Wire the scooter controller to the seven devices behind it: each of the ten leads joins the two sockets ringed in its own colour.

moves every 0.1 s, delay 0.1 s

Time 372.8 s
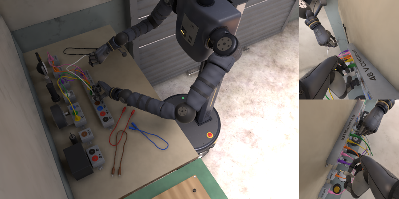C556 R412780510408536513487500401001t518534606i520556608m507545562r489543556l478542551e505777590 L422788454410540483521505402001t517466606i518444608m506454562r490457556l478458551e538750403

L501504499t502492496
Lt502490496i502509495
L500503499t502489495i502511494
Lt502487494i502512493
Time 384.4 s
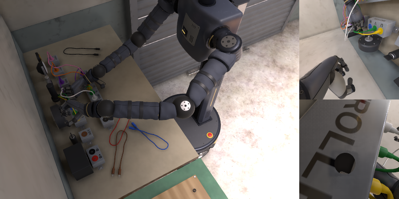C556 R384792460406533508490497401000t513541604i518561608m507545563r490543556l478541551e481770540 L406747391422540453552500414010t517471606i517435608m506456574r490460566l479461560e532730396

R500524499
R500524499
hold
R500524499 L493505500
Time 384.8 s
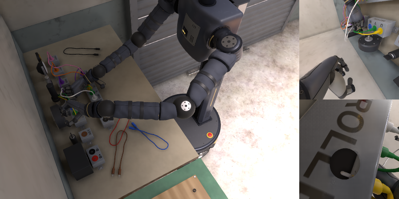C556 R383792460406533508490497401000t513542604i518562607m507545563r490543556l478541551e481770540 L406747391422540453552500414010t517471606i517435608m506456574r490460566l479461560e532730396

hold
hold
R500511497t509524481i508466477 L494504497
R501500495t507517488i506471483m500500502r500499502l500499501
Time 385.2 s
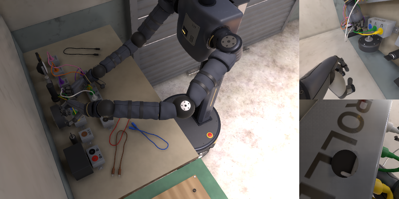C556 R384792460407535508490497401000t513541604i518562608m507545563r490543556l478541551e481770540 L406747391422541453552500414010t517471606i517435608m506456574r490460566l479461560e532730396

R501499495t505503498i502487495m500499507r500499504l501499505
R501499496t504492503i500500499m500500508r500496507l501497506
R501499499t504493503i499505500r500498507l501499506
R500497500t504494502i499506500m499501503r500499505
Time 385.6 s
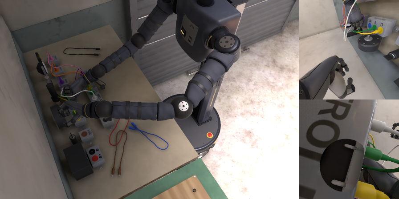C556 R384792459408537508488491401004t517533607i518560607m507544571r490540563l479539557e483771539 L404748391422541453552500414010t517471606i517435608m506456574r490460566l479461560e532730396

R500490500t502496500m499500502r500501503l500500503
R500484500t501505499i500497501m500499503r500500502
R500486501t500506499
R500491501t499505499i501495500
